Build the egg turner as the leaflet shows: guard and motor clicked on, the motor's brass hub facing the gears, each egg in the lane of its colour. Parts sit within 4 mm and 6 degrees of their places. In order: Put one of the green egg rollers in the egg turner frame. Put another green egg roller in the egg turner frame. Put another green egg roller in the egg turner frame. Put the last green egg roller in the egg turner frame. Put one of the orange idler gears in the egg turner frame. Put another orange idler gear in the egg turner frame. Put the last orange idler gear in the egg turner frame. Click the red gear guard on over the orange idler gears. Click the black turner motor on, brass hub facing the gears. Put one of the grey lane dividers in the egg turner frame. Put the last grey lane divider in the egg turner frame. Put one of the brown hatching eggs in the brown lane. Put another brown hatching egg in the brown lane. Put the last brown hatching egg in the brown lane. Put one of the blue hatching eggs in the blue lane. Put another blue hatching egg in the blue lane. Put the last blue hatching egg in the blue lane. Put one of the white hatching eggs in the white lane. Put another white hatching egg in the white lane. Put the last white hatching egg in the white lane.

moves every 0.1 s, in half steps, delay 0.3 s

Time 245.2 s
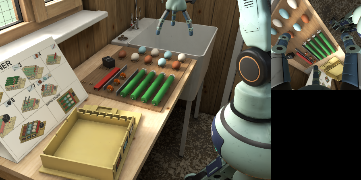C533 R546595527500600500493500400142t500418647i571541647m429541647e577499452

hold
B500498498
B501494494
B503488487
B504482481
B504477475
B505473471
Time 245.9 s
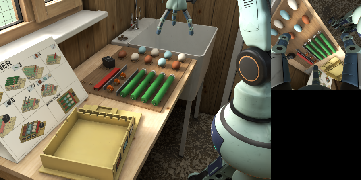C533 R547595529500600500492500400142t500418647i571541647m429541647e577499453

B506469466
B506467464
B506464462
B506464462
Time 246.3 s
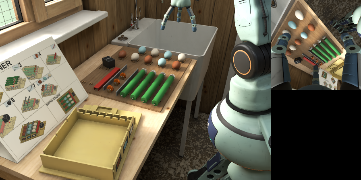C533 R554595543500600500484500401142t500418647i571541647m429541647e578499464

B506465463
B506466464
B506468466
B505471469
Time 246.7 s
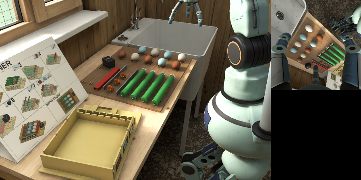C533 R567595563500600500473500404142t500418647i571541647m429541647e581499481

B504477474
B504482479
B503487485
B502492491
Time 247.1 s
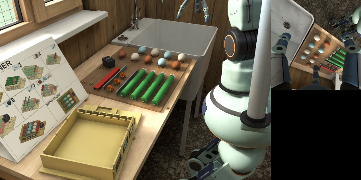C533 R580595579500600500463500407142t500418647i571541647m429541647e586499497

hold
hold
hold
hold
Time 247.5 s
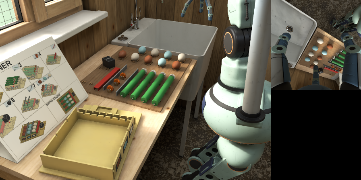C533 R585595584500600500460500408142t500418647i571541647m429541647e589499503

hold
hold
hold
R488504479500510500500t500503500i497498500m503498500
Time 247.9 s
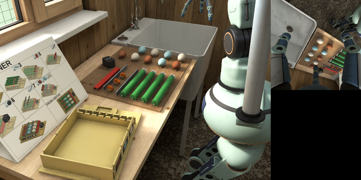C533 R585595584500600500460500408142t500418647i571541647m429541647e589499503

R475508457500522500500t500512500i490494500m510494500
R467510444500528500500i490494500m510494500
R464510439500530500500t500510499i491495499m509495499
R464510439500532500500t500506500i491495500m509495500
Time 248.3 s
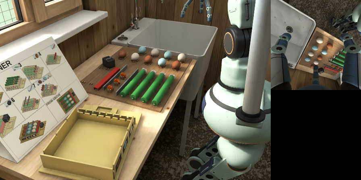C533 R583596581500600500455500411142t500421647i568539647m432539647e588499502

R464510439500532500500t500505500i490495500m510495500
R464512439497530501500t500505500i490494500m510494500
R464512439497530501500t500507500i490494500m510494500
R464512439500532500500t500508500i490494500m510494500
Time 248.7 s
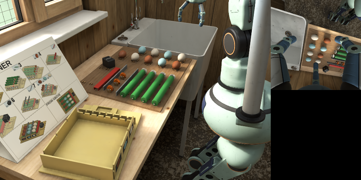C533 R575598568501600501436501424113t500434647i555532647m445532647e587496492

R464510439500530500500t500508500i490494500m510494500
R464510439497530501500t500508500i490494500m510494500
R464510439497532501500t500509500i490494500m510494500
R464512439499532502500t500509500i491495500m509495500
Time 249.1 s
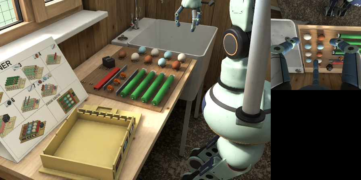C533 R568600554501600501420501441088t500443647i543525647m457525647e588494483

R464512439499532502500t500511500i495497500m505497500
R464510439499530502500t500512500i497498500m503498500
R464510439498530499500t500501499i498499499m502499499
R464512439498532499500t500509497i486492495m514492495
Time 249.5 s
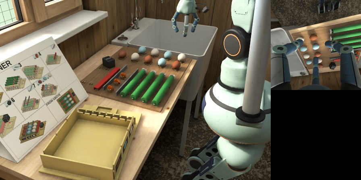C533 R560603541500600501408501461063t500454647i532518647m468518647e590493475

R464512440499532502500t500505500i499500500m501500500
R464510439499532502500t500511498i489494496m511494496
R464510439497532501500t500501501i506504502m494504502
R464514439497530501500
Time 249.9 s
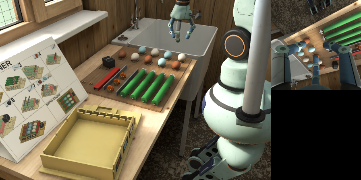C533 R552605527501600501401501484044t500464645i524514645m476514645e593492470

R464518440499530502500
R464524439500532500500
R464534439497532501500
R466546446497528501500
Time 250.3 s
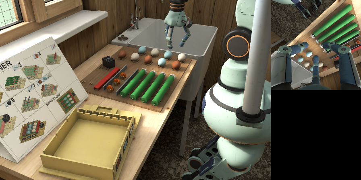C533 R544608514500600501400500507048t500467646i527516646m473516646e596492469

R472556454497524501500
R477560462499520502500
R483562471499516502500
R488560479500512500500
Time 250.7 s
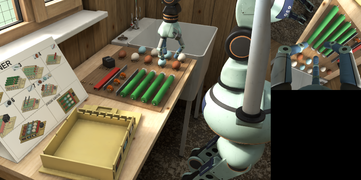C533 R537616502500600501404500529051t500467646i529517646m471517646e593492472

R493560485500508500500
R493560491499504502500
R496562494
R499556497500502500500
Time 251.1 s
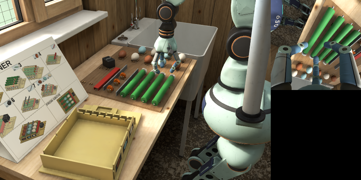C533 R533630496501600501408500539051t500467646i529517646m471517646e580495477

R501546498500502500500
R501528498
R500512500
R500502500
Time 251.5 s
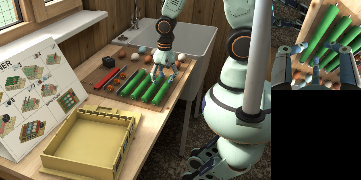C533 R532643494501600500409500541051t500467646i529517646m471517646e566499482

hold
hold
hold
R504510501
R505522504
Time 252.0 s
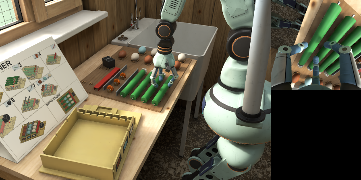C533 R532645494500600500409500541051t500467646i529517646m471517646e562501483

R505528504
R501526503
R500516500
hold
